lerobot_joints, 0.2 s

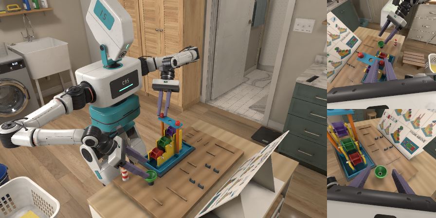R joints 79 86 -81 124 -87 44 -8, 475 -259 121, 52 48 -71, 68 -73 0, 78. L joints 104 41 -83 125 -88 55 23, 402 -31 241, 28 -65 -71, -92 -39 0, 21. Torso joints 324. Camera 987 -792 832, -52 69 -51, 81 59 -3
{"right_j1.pos": 78.5, "right_j2.pos": 86.1, "right_j3.pos": -81.1, "right_j4.pos": 123.5, "right_j5.pos": -86.6, "right_j6.pos": 43.6, "right_j7.pos": -8.1, "right_grip.pos": 61, "left_j1.pos": 104.2, "left_j2.pos": 41.4, "left_j3.pos": -82.9, "left_j4.pos": 124.9, "left_j5.pos": -87.5, "left_j6.pos": 54.9, "left_j7.pos": 22.8, "left_grip.pos": 16, "t1.pos": 324.0}

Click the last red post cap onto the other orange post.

{"right_j1.pos": 77.5, "right_j2.pos": 85.1, "right_j3.pos": -81.8, "right_j4.pos": 123.1, "right_j5.pos": -88.2, "right_j6.pos": 42.2, "right_j7.pos": -7.5, "right_grip.pos": 61, "left_j1.pos": 103.9, "left_j2.pos": 41.4, "left_j3.pos": -83.1, "left_j4.pos": 125.1, "left_j5.pos": -87.9, "left_j6.pos": 54.7, "left_j7.pos": 22.9, "left_grip.pos": 9, "t1.pos": 324.0}
